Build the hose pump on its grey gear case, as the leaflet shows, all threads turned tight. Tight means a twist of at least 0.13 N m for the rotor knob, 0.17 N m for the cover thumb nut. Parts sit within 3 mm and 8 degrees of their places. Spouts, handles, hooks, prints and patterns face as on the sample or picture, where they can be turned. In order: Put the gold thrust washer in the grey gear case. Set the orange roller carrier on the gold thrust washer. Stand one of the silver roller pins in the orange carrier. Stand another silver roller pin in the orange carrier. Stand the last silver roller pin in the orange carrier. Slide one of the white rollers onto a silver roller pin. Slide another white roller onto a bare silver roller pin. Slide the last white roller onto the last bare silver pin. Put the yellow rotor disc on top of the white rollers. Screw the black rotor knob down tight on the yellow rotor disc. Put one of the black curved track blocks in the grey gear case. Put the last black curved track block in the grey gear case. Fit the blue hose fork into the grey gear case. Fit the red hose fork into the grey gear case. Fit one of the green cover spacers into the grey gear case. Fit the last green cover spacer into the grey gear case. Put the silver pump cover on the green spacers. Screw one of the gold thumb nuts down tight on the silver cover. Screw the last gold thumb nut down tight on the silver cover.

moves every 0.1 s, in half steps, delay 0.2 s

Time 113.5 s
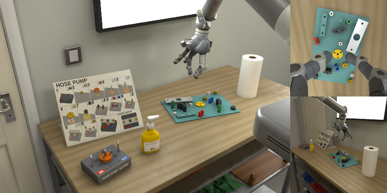C528 R557628557485599496460498592026t500474676i530621660m500524678r470624657e568514470

R568516583498516507500
R565528580498516507500i500503497
R559546573498516507500
R551564565500514506500
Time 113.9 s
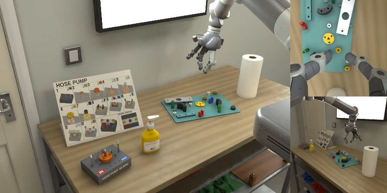C528 R572630575480598495472499596026t500474676i530621660m500524678r470624657e579524485

R541582551499514504500i500503497
R529592538499514504500
R516590521502512506500
R509580510502510506500i500503497e506552515
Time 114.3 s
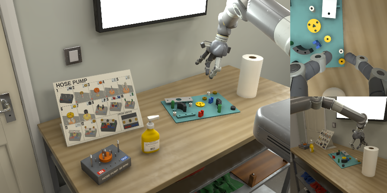C528 R583645588476597495483501599026t500474676i530620661m500524678r470624657e590541498

R503562503e502538508
R498548501502504501500i500503497e499524504
R498526499i500507494
hold
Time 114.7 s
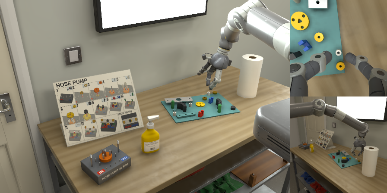C528 R585661590473596496489501599026t500474676i530618663m500524678r470624657e593554503

Ri500507493
Ri500503497
R501502502i500502498
R500516500i500503498
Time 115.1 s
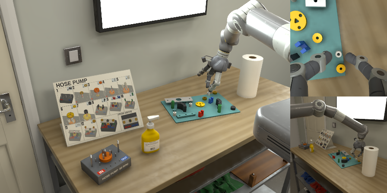C528 R585663590472596497490500599026t500474676i530623659m500524678r470624657e593555503

R500532500i500504496
R500536500i500502498
R500530500
R500514500
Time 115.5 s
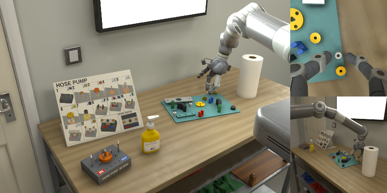C528 R585668590473596497490500599026t500474676i530624657m500524678r470624657e593558503

hold
R500500500
hold
hold
hold
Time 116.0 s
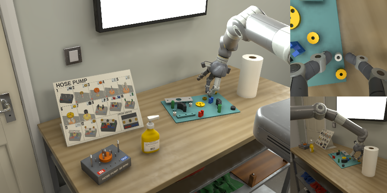C528 R585671590472596497490500599026t500474676i530625657m500524678r470624657e594560504

Rt500504500m500494499
hold
R502500499t500504500m500494500
Rt500504500m500496500
Rt500504500m500496500
Rt500504500m500495500
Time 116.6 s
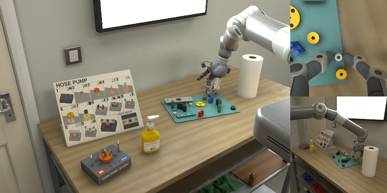C528 R585671590472596497490500599016t500478676i530625657m500518678r470624657e594560504

Rt500504500m500495500
Rt500503499i500498502m500494498r500499501
Rt500507497i500493506m500488494r500494505
Rt500511495i500493506m500483491r500493506
R500490500i500492506m500484493r500492506
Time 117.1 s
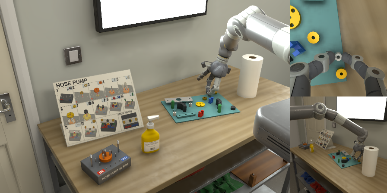C528 R585671590472596497490500599011t500481676i530625657m500515679r470624657e594560504

R500470500t500511496i500492506m500483493r500492506
R500446500i500492506r500492506
R499426498i500492505r500492505
R497410495i500492505r500492505
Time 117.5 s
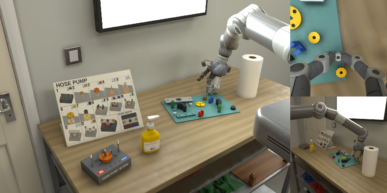C528 R585668590472596498490500599009t500482675i530615665m500514677r470615665e594558503

R491400490i500492505r500492505
R482398480498498501500i500492505r500492505e478434473
R475402468498496501500i500493504r500492504
R460416453
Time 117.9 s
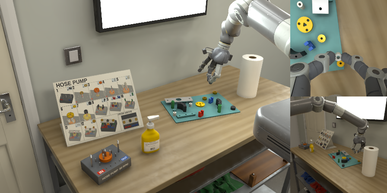C528 R584649589472596498490499599009t500482675i530605671m500514678r470605671e592544500

R450430437499498498500r500496502
R440450425499498498500i500498501r500497501
R434468418498496499500
R434484416
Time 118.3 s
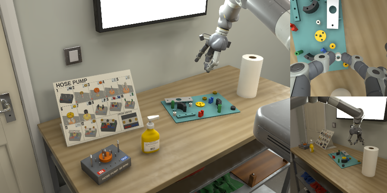C528 R576631579472596498488499599009t500482675i530599675m500514678r470597675e584527490

R434494416498498501500e460456438
R431500415500496500500e462462438
R431500415e467466439
R433500414e471468439
